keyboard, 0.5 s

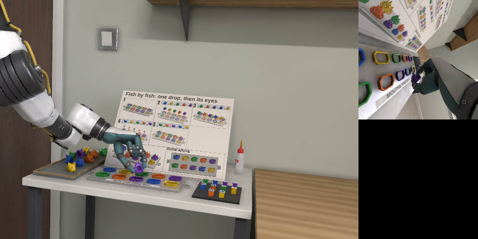R -106 277 953, 48 81 -34, 83 -29 48, 11, tips 15 29 124, 16 65 125, 7 45 63, -10 41 57, -22 41 52. Base. Camera 336, 1 13 99, 100 -6 0

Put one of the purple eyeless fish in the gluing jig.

> a3 r4 w10 i22 e17 j9 x11 ring 0 2 -1
